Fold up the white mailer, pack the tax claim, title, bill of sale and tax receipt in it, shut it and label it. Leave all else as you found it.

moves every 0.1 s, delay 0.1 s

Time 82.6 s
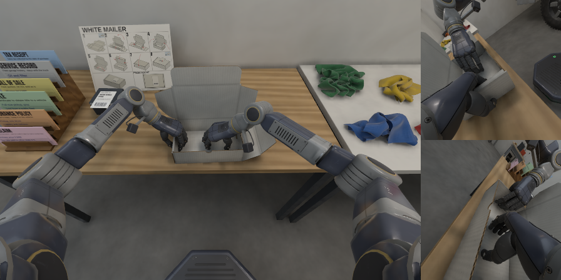C553 R505647357500599515400499507050t515515625i521582626m504580626r488581621l472583609e587599298 L463647356503599488400504504006t517458622i523437626m504438625r487439621l472440609e406597297 E500552

Lr500502500l501501500
Ri500492500
Rt503503500
Ri499492500 Lt500488495r500503499l500501500
Rt503503500 L495497500
Rt503503500 L494496500i497520492
Ri500492500 L494495501
Rt504502500 L494494501
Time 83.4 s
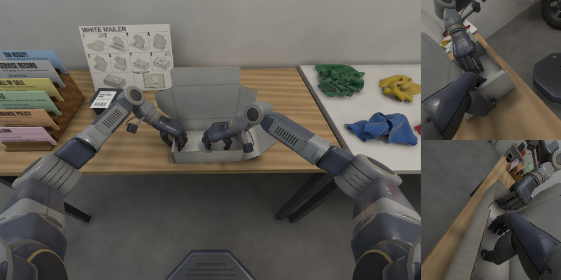C553 R505647356499599515400498507050t514515624i521580625m504580626r488581621l472583609e587599298 L463646356503599487400504504006t516458622i522437626m504438625r487439621l472441609e406597297 E500552

Lr501503499
Lt501488495
Rt504501500i499491499 Li498521491
hold
Rt504501501
hold
R505513499t505501501
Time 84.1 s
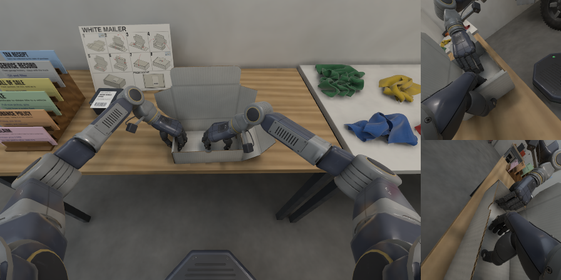C553 R505647356499599515400498507050t514515624i521580625m504580626r488581621l472583609e587599298 L463646356503599487400504504006t516458622i522437625m504438625r488439621l472441609e406597297 E500552

R503494498499499498500t505500501e502493503 L498496501501498500500
R501472497499500499500t504498501e505484507 L501498500501496500500m500507497r500503499
R498457495500507502500t499498500i501499500e509483504 L505500497500496500500t501484494i498519492m500506498l500501500
R500458491499515503500t497499500i501506501e511486500 L507501495500496500500
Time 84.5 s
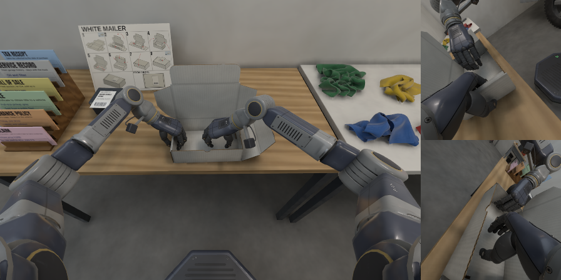C553 R505640355500599513400499508046t519515625i520572625m504580626r488581621l472583609e589595298 L463646355503599488400503501005t516461623i522440625m504440624r488441621l473441609e406597295 E500552

R502467490497520503500i501507501
R502474491496523504500t498499500 Lt502482493l500501500
R502478491497524504500
R502478490497524504500i500501500
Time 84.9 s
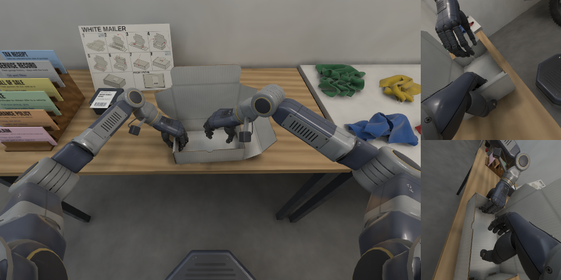C553 R506626351499600509408495538050t516514625i521579626m504580626r488581621l472583609e594591297 L465646355503599488400503498005t516461623i522440625m504440624r487441621l472442609e405599294 E500552

R502478489496524505500 L500500499
R502479490497523504500e504494500
R501486493498516503500e502494502
R500494496498508501500
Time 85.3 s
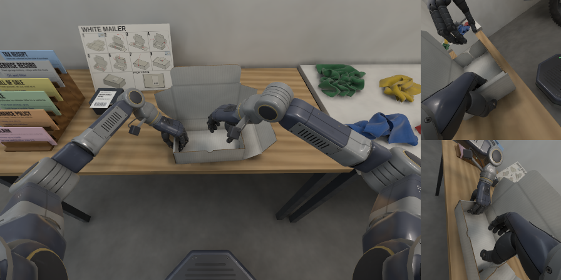C553 R507617347495600506426492567051t515514625i521579626m504580626r488581621l472583609e597589296 L465646355503599488400503498005t516461623i522440625m504440624r487441621l472442609e405599294 E500552

R500498498
R500499499500500500500
hold
hold
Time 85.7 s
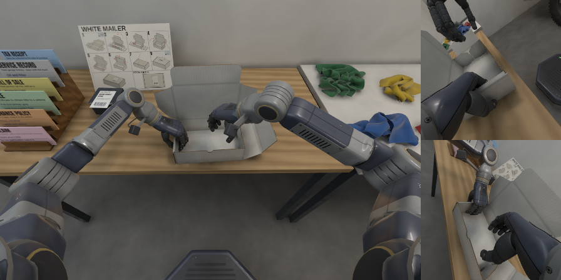C553 R507616347495600505429493570051t515514625i521579626m504580626r488581621l472583609e597588296 L465646355504599488400503498005t516461623i522440625m504440624r487441621l472442609e405598294 E500552

R480501491501509499500 Ll501502499
R458502484503519499500
R447502480504523499500
R445502480504524499500 Lr500501500l500501500
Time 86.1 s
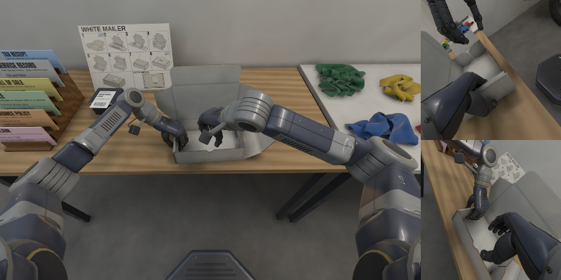C553 R495616343497600509443491582051t515514625i521579626m504580626r488581621l472583609e589588302 L465646355503599488400503498005t516461623i522440625m504441624r487441621l473443609e405599294 E500552

R445502480504524499500e422495529
R449505481504523499500e422494519
R464516486503516499500e445502506
R482526491502508500500e474511497
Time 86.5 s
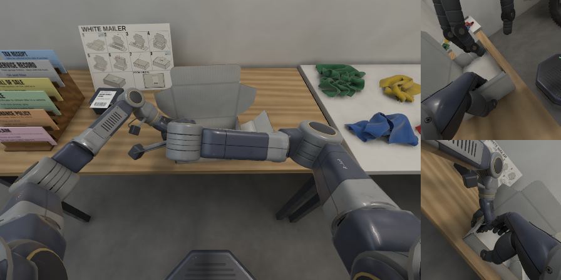C553 R473619335503599514473487596051t515514625i521579626m504580626r488581621l472583609e558587314 L465646355504599488400503498005t516461623i522440625m504441624r487441621l473443609e406599294 E500552

R495521496e493510496
R500510499
R501503499
R500500499500500500500
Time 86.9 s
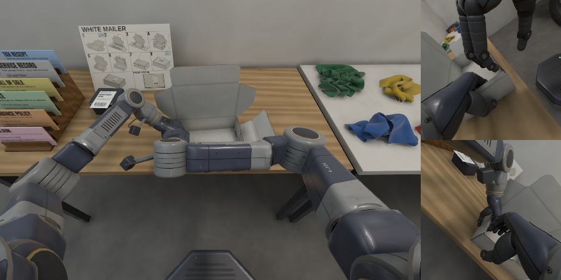C553 R470627334504599515478486597051t515514625i521579626m504580626r488581621l472583609e551591313 L465647355503599488400503498005t516461623i522440625m504441624r487441621l473443609e405599294 E500552

hold
hold
hold
R501500499
R501505499
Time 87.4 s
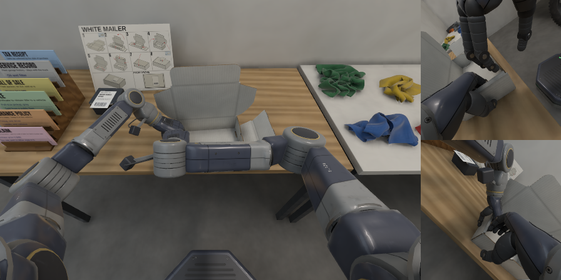C553 R470626334504599515478486597051t515514625i521579626m504580626r488581621l472583609e551591313 L465647355504599488400503498005t516461623i522440625m504441624r487441621l473443609e405599294 E500552

R501510499
R501511499 L501500499
R501511498 L501501499t503482493r500502500
R501513498i500501500 L501502499
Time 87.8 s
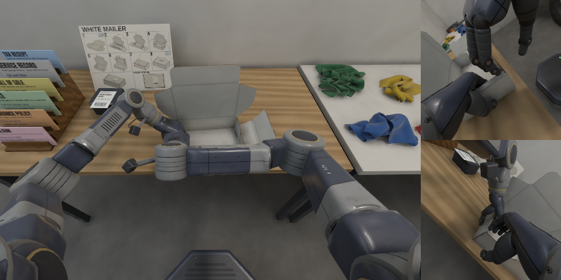C553 R470630334503599516478485596051t515514625i521579625m504580626r488581621l472583609e552593312 L465647355504599488400503498005t516461623i522441625m504441624r487441621l473443609e405599295 E500552

R501517499 L501502499t502486495i499514495m500503499
R502521499 L501503499t501496499i500504499m500501500r500500499
R502524499 L501504499t500501500i500499500m500499500r500498500l500499500
R502523499e500505498 Lt500503500i500497500m500497500r500497500l500497500
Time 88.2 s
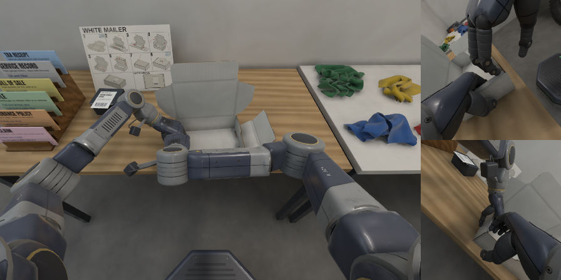C553 R469631336501598520478481596051t515514625i519580624m504580626r488581621l472583609e552594313 L464647356504599489400503498005t516461623i522441625m504441624r487442621l473443609e405599296 E500552

R502521499i502501502e500503499 Lt500503500i500496500m500496500r500496500l500496500
Ri502498503e500503499 Lt500503500i500495500m500495500r500495500l500495500
Lt500509500i500495500m500490501r500492500l499489500
Lt500509501i499496500m500489502l500491500
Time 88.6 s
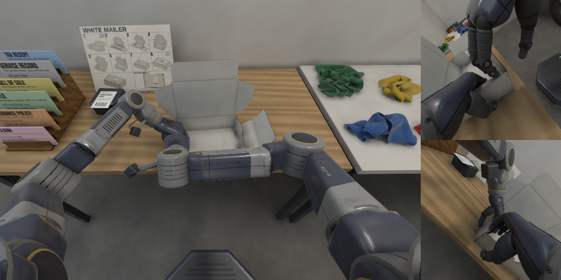C553 R469631336501598521478479595052t515514625i520581625m504580626r488581621l472583609e552594313 L465648356504599488400503498016t516467623i522435625m504436623r487435621l472436609e406599296 E500552

Ri503497502 L500500502t500507501i499497500m500490502l500493500
L502498502500499500500t500504501m500493502
L504497502500497500500m500495502
R503517500i502497501 L503498502m500501500
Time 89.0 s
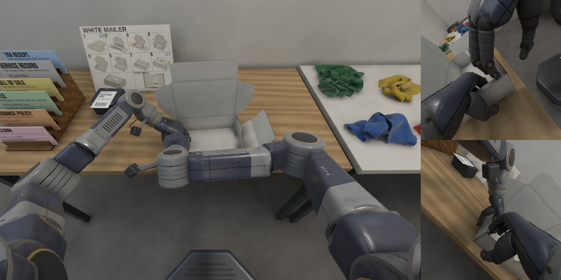C553 R469631336500598522478479595052t515514625i521581626m504580626r488581621l472583609e552594313 L466647356504599489400503496030t515474624i521432625m504426626r487431621l472429609e405599296 E500552

R503513500 Lm500505499
R502510500i502496501 L500500501
R502506500i501496500 Lm500503500
hold
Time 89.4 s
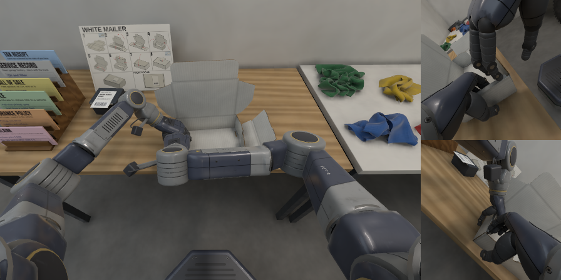C553 R470630335502598519478482596051t515514625i522580627m504580626r488581621l472583609e552593312 L466646356504599488400503495028t515475624i521432625m504430625r487431621l472429609e406599295 E500552

R502507498
hold
hold
Ri499497500
Ri499497499
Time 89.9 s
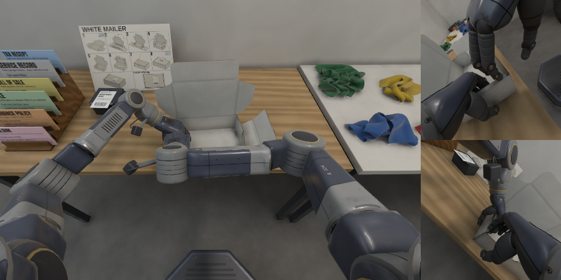C553 R470630335502598517478483596051t515514625i522580626m504580626r488581621l472583609e552593312 L466646355504599488400503495028t515475624i521432625m504431625r487431621l472429609e405599294 E500552

Ri499496499 L501500500
hold
hold
hold
R504483499t500498499i500498500m500502499r500502500l500502500
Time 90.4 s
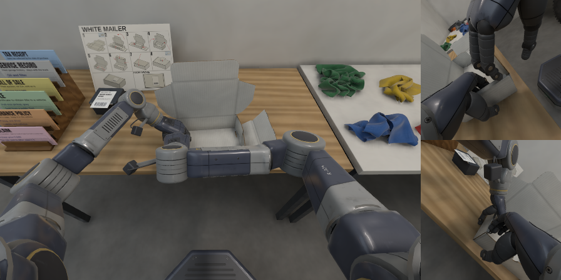C553 R470630335503598517478484596052t515514625i521581625m504580626r488581621l472583609e552593312 L466646355504599488400504495028t515475624i521432625m504431625r487431621l472429609e406599294 E500552

R508463501497499499500t500496500i500500501m500504500r500504500l500504500e504481508
R522462509498491501500t500496500i500505500m500505500r500504500
R539475515499482501500i500505500m500503500l500502500
R550485520499477502500t500496500i500506500m500504500r500504500l501502500
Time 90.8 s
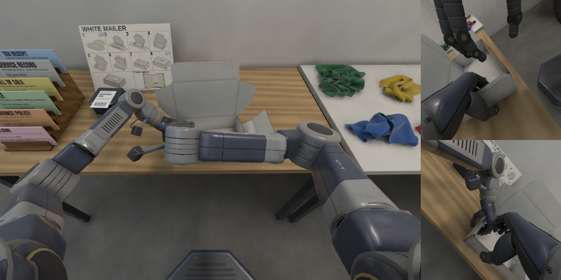C553 R477618337501599515469487594058t515510625i521582625m504584625r488584621l472587609e558588314 L466646355504599488400504495028t515475624i521432625m504431625r487431621l472429609e406599294 E500552

R554491522498475503500l500503499e577500471
R554494522498475503500t500495500i500505500m500504500r500504500l500503499e571499464
R555494521499476503500t500496500i500504500m500504500r500504500l500503499e557498462 L500500499
R558494520500477503500t500495500i500505500m500504500r500504500l499506498
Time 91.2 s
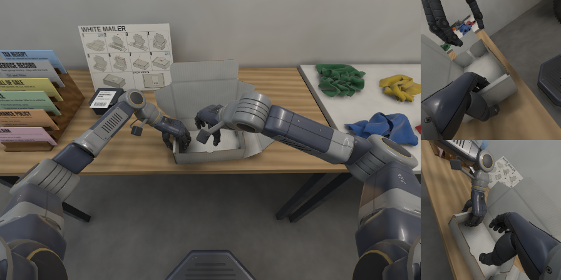C553 R499614347493599511437487577068t515505625i521588626m504588625r488589621l473588610e589587302 L466646355504599488400503495028t515475624i521432625m504431625r487431621l472429609e405599294 E500552

R562494519501477503500t500496500i500504500m500504500r500504500l499506498
R565494517501478503500t500495500i500504500m500505500r500505500l500505498
R565494515501479502500t500495500i500504500m500505500r500505500l500504498
R562495513502480502500t500496500i500504500m500504500r500504500l500504498
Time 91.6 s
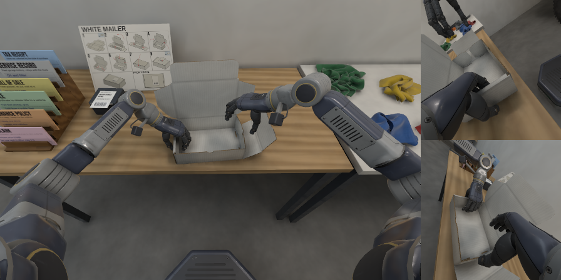C553 R526612355485599508416483552079t515500625i521594626m504594625r488595621l472595607e606588286 L466646355504599488400503495028t515475624i521432625m504431625r487431621l472429609e405599294 E500552

R556495512502481502500t500497500i500504500m500503500r500503500
R540496508501486502500m500502500e501494503
R523497504501492501500
R510499501500496499500
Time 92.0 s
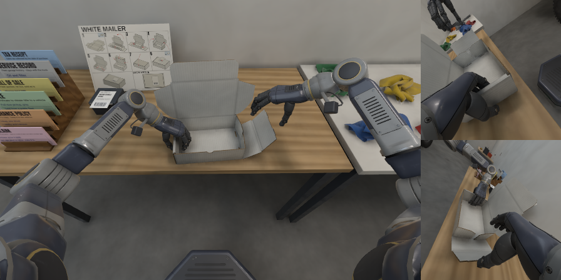C553 R547610360479598506407478531087t515496625i522598626m504598625r488598621l473596607e608589283 L466646355504599488400503495028t515475624i521432625m504431625r487431621l472429609e405599294 E500552

hold
hold
hold
hold
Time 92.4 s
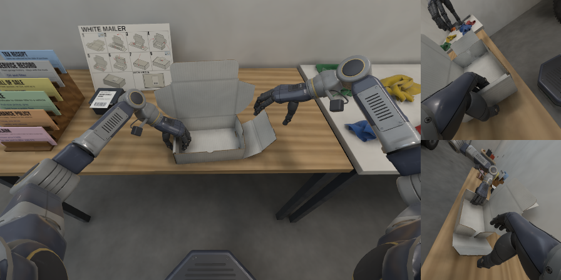C553 R549610360480598506406479529087t515496625i522599626m504598625r488598621l473596607e608588284 L466646355504599488400503495028t515475624i521432625m504431625r487431621l472429609e405599294 E500552

hold
R522507494503505506500
R544517489505510512500
R550530487506511514500e502537456
R543539490505508513500e494533465
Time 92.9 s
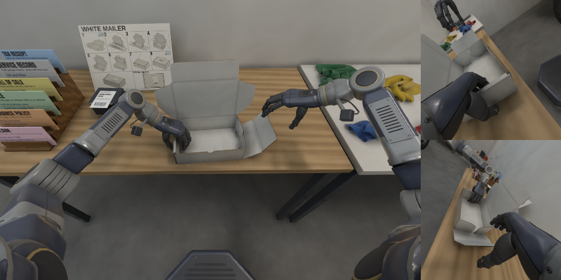C553 R558613358472595511411470535087t515496625i522599626m504598625r488598621l473596607e610595275 L466647355504599488400504495028t515475624i521432625m504431625r487431621l472429609e405599294 E500552

R526542495503505509500e490526481
R508538499502501504500e489518494
R491527500502496502500e490510504
R479514500501492503500
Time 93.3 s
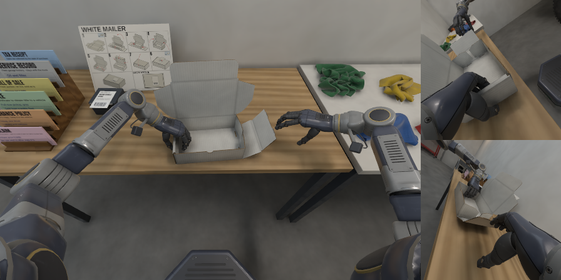C553 R570630357460590519419456539087t515496625i522599626m504598625r488598621l473596607e606607265 L466646355504599488400503495028t515475624i521432625m504431625r487431621l472429609e405599294 E500552

R473501501501488502500
R472492503500485500500
R472488504500484499500
R471488504500484500500t500502500i499498500m500498500r500498500l500501499
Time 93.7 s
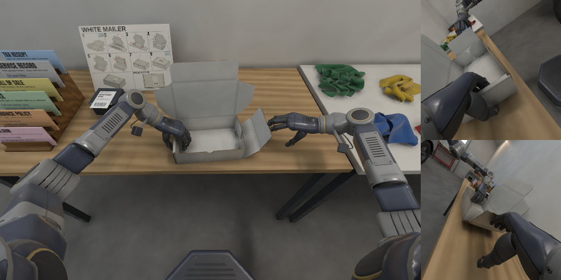C553 R559633358455588513415453524087t515496625i522598626m504598625r488598621l473596607e603607272 L466647355504599488400503495028t515475624i521432625m504431625r487431621l472429609e405599294 E500552

R471490503500485499500t500504501m500499500e492485529
R471493502500486497500t500511501i500496501m500497500r500497500l499500500e491485528
R470495502500487496500t501519501i500492501m500495500e488486528
R471496502500488496500t501518500i500492501m500494500r500496500l499500500e486487526
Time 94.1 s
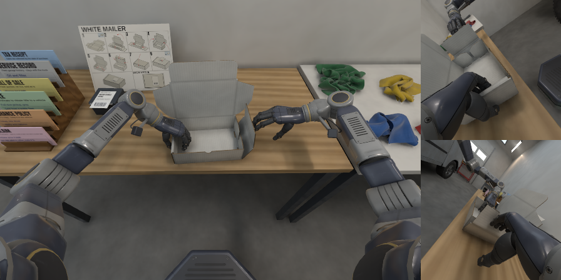C553 R545628359455590501410455502076t515503626i521594626m504596625r488596621l473593608e598599288 L466647355504599488400503495028t515475624i521432625m504431625r487431621l472429609e405599294 E500552

R478497501500493497500t501522498i500489500m500492500 Lt499500500
R485498498500498497500t500514497i500491499m500493499r500495500l500498501
R488498497501500496500t499486499i500503498m500499500
R488498497501500496500t499482500i500504499m500499500r500494500l500498501
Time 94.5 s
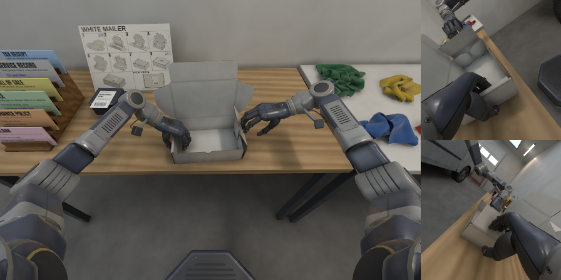C553 R537628359460591497409459494044t516526624i521582627m504587625r488592621l473591609e596597291 L466647355504599488400503495029t515475624i521432625m504431625r487431621l472429609e405599294 E500552

R488498498500500496500 Lt500499500
R488499498500500496500t500498500i500499500m500496500r500495500l500496500
R489501498501500497500
R490504498501500497500t500504500i501498500m500497500r500496500
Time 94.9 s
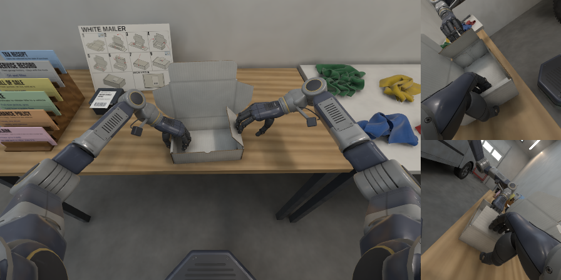C553 R533627359465594497406465494060t515509624i521582626m504585625r488585621l473588610e595596293 L466647355504599488400503495030t514477625i521432625m504431625r487431621l472429609e405599294 E500552

R490506498500500497500i500499500m500499500l500497500 Lt501497500
R489507498500500497500t500510499i500496500m500498500r500495500l500494500
R489507498500500497500t501519498i500491499m500495500 Lt501496499
R490508498500500497500t501520497i500491499m500493499r500495500l500495500e497498504
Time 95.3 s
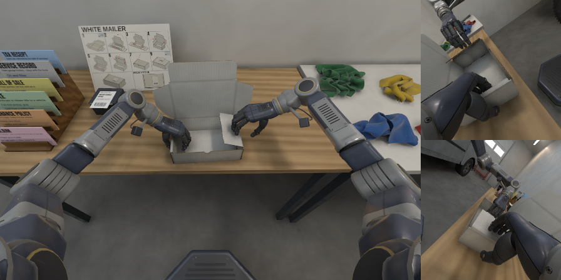C553 R528629358469595498405469493046t515517624i521574625m504581625r488580621l473581609e594597294 L466647355504599488400503495030t514477625i521432625m504431625r487431621l472429609e405599294 E500552

R491509498500500496500t501520496i500489499m500491499r500496500 Lt501496499
R492508498501500496500t499491502i500506502m500497501 Lt501496499
R495506498i501510502m500500501 Lt501496499
R498504498500500499500t499483503i501512502
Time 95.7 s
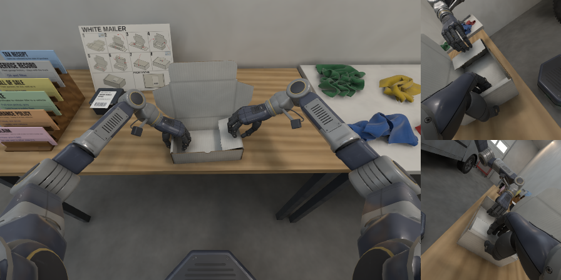C553 R525631358473596498404473493022t516533622i521567624m504573625r488576621l473578609e594596295 L466647355504599488400503495029t515476624i521432625m504431625r487431621l472429609e405599294 E500552

Rt500494500i500505500 Lt501496500
Ri500499500
R501501499500500499500i500499500m500503501r500501500l500501500
R499503501500500495500i500499500
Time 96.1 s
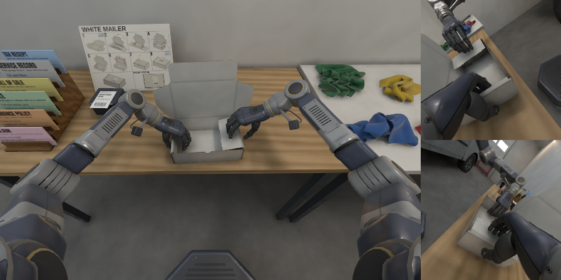C553 R524632358474597498404474493043t515518624i521577626m504574625r488575621l473578609e593596295 L466647355504599488400503495028t515475625i521432625m504431625r487431621l472429609e405599294 E500552

R497504502500500491500t500498500i500501499m500504501r500502500l500502500
R496504503501500490500 Lt500497499
R497506503501500490500t500501500i500498499m500501500r500497500l500496500
R499512502498499491500t500506500i500496500m500498500r500494500l500493500
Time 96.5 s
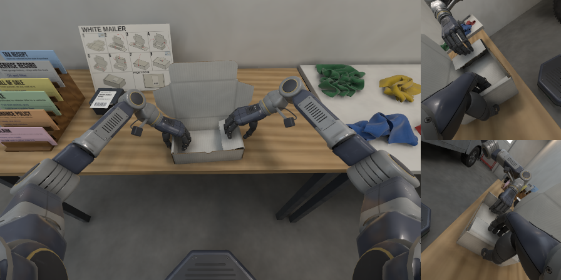C553 R523633359484599499402484493046t515517624i521577625m504578625r488577621l473580609e592594297 L466647355504599488400503495027t516474624i521432625m504431625r487431621l472429609e405599294 E500552

R502518502496498493500t501508499i500495500m500497500
R503521502495496495500m500497500
R503520502495496495500t500505500i500497500m500497500l500498500 Lt500499500
R502516502496497496500t500503500i500497500 Lt499500500
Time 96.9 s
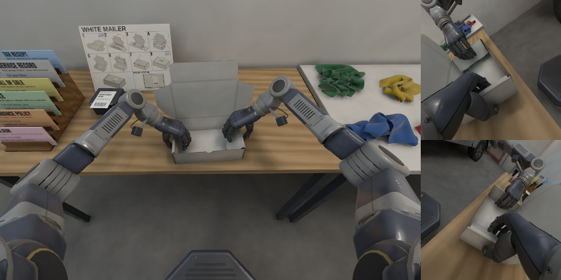C553 R524640360494600494401494490036t516523624i521573625m504576625r488572621l473573609e587592302 L466647355504599488400504495026t516473624i521432625m504431625r487431621l472429609e405599294 E500552

R501511501497498498500t500503500i500497500m500498500l500498500 Lt499501500
R501508500498499500500t500504499i500496499m500497499l500497500
R502507500498499500500t500505499i499495499m500497499r500499500 Lt500502501
R502505500t500506499i499495500m500497500l500498500e496497503
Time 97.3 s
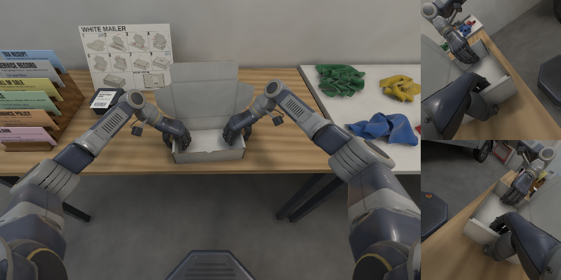C553 R524645361498599488401496487030t516526624i521571625m504573625r488571621l472570609e583592304 L466647355504599488400504495027t515473624i521432625m504431625r487431621l472429609e405599294 E500552

R502501500t500506499i500495500m500498500 L500496499t500501500
R503500499t500507499i500494500m500498500r500499500l500499500 L500476498502498500500e492491500
R504501499t500508498i500492498m500496499l500498500 L500455497504496500500t500503500i500496501m500497500r500497500l500497500e485484498
R504500499t500509498i500491498r500499500 L507444496508494501500e484483498
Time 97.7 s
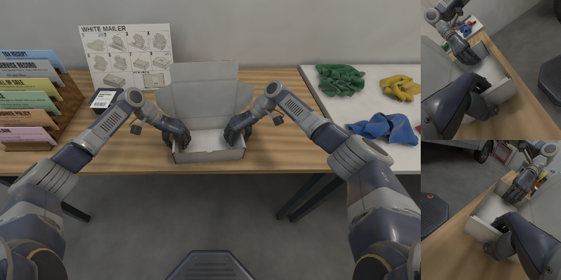C553 R525646361498599487401496486025t516530623i521569625m504570625r488570621l472568609e582591305 L466642355504599490400504494028t515475624i521432625m504431625r487431621l472429609e404598294 E500552

R504501499t500510497i500490498m500495499r500499500l500498500 L518448495511492502500t500504500i500496500m500496500r500496500l500496500e489484501
R504501499t500512497r500498500 L536477498510493503500t500506500i500495500m500495500r500494500l500494500
R504501499t501513496i499489497 L550510501509495503500t500503500i500498500m500498500r500497500l500497500
R503501500t501515496i499489497m500495499l500499500 L544534502507497503500t500506500i500494500m500495500r500494500l500494500
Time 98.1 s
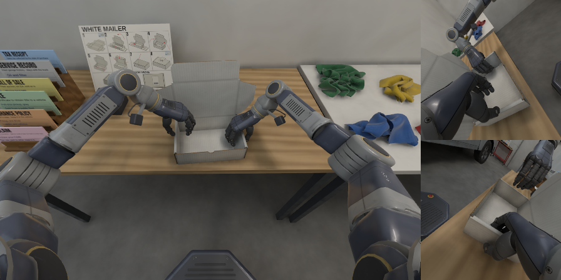C553 R527646361498599487401496486024t516530623i521568625m504569625r488569621l472566609e583591305 L474624355502600504401502484038t515480624i521427625m504426625r487426621l472424609e400592295 E500552

Rt501516495i499488497r500498500 L527543501506497502500t500503500i500497500m500497500r500497500l500497500e514518499
L513534499505498501500t500504500i500496500m500496500r500496500l500496500e507514496
Rt501518494i500487496m500494498r500497499 L506519498503499501500
Rt502519493i500486496l500499500 L502508499m500498500
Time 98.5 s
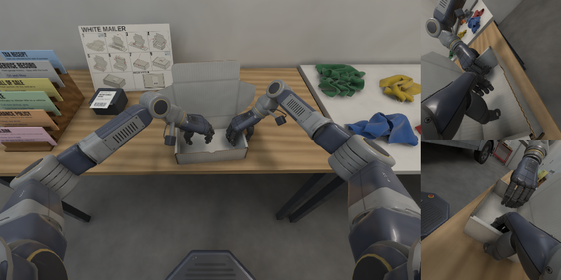C553 R527646361498599487401496486023t516530623i521568625m504569625r488568622l472565609e582591305 L487638356498599513402500480047t514484625i521422626m504422626r487421621l472419609e406598295 E500552

Rt502521493m500493498
hold
Rt502522492i499485496
Rt502523492i499485496m500493498r500498500l500499500
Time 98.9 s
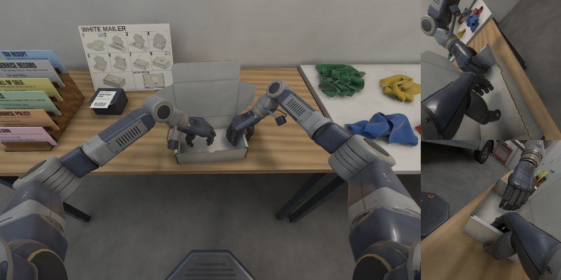C553 R527646361498599487401496486021t516531623i521566625m504567625r488567621l472565609e582591305 L488641356497599514402500480050t514486625i521421626m504420626r487420621l472418609e406599295 E500552

Rt502524491i499484496
hold
Rt503524490i499485495m500494498r500497500l500499500
Rt503525490i499484495m500493498l500498500
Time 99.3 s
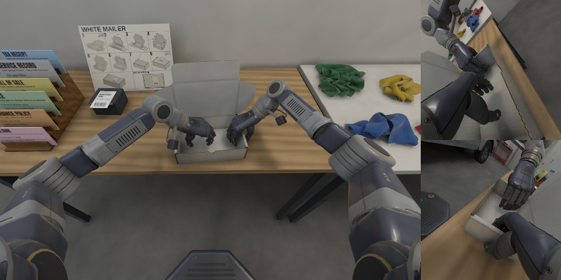C553 R527646361498599487401496486016t515533623i521564625m504565624r488566621l472564609e582591305 L488641356497599514402500480050t514486625i521421626m504420626r487420621l472418609e406599295 E500552

hold
Rt503523491r500497499
hold
Rt503522491i500485495m501494498l501498500
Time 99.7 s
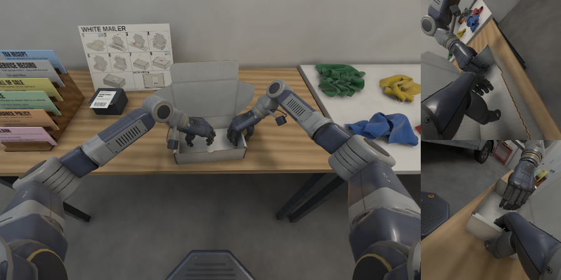C553 R527647361498599487401496486010t515537622i521561624m504562624r488562621l472562609e582591305 L488641356497599514402500480050t514486625i521421626m504420626r487420621l472418609e406599295 E500552

hold
Rt503518493i499486495m500495499r500499500l500498500
L499499499
Ri499484494m500494498l500498500
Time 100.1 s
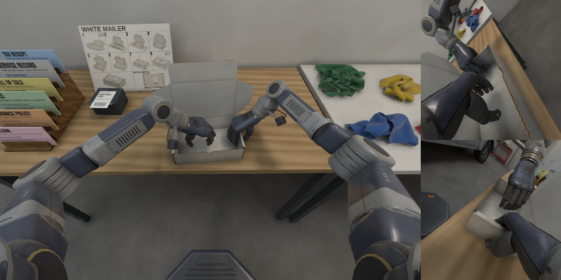C553 R527647361498599487401496486004t515541622i521560624m504560624r488561620l473560609e582591305 L488641356497599514402500480050t514486625i521421626m504420626r487420621l472418609e406599295 E500552

Rt503519492r500499500
hold
hold
Rt503520491i499484494m500494498r500499500l501498499 L500484499499489498500
L500469499498479496500
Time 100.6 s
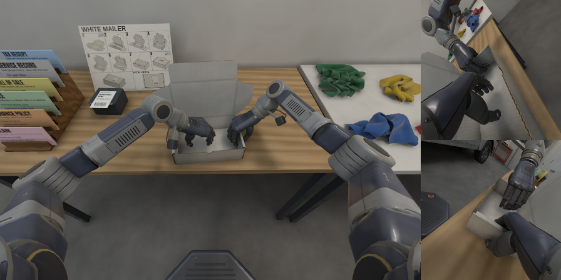C553 R527647361498599487401496486004t516540622i522559625m504559624r488560620l472559609e583591305 L488640355497599513402500478050t514486625i521421626m504420626r487420621l472418609e406599295 E500552

L500464499497476495500
L502467498497476495500
L507470494497476495500e500491506
L513474489497475496500
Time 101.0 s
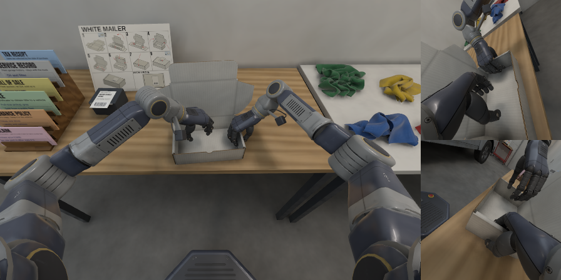C553 R527647361498599487401496486004t516540622i522559625m504559624r488560620l473558609e583591305 L488627355500600509414505448050t514486625i521421626m504420626r487420621l472418609e404597295 E500552

L519479486498475496500
Rr500499500l499500500 L525484484498476496500
L532491483500476498500
L538496484502475500500
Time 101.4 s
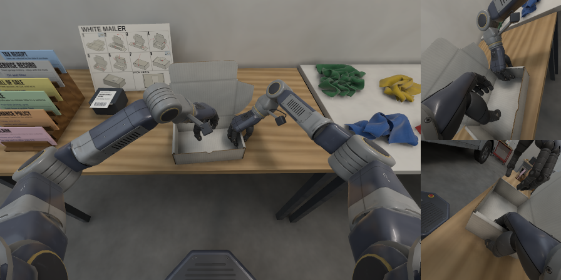C553 R527647361498599487401496486004t516540622i522559625m504559624r488560621l473558609e583591305 L496617350503600506439507421050t514486625i521421626m504420626r487420621l472418609e409594300 E500552

L541499485503475501500e553492526
Rr500498500l501499500 L542501486504475502500e560490523
L541502487504475502500e566491517
L538505487503477502500
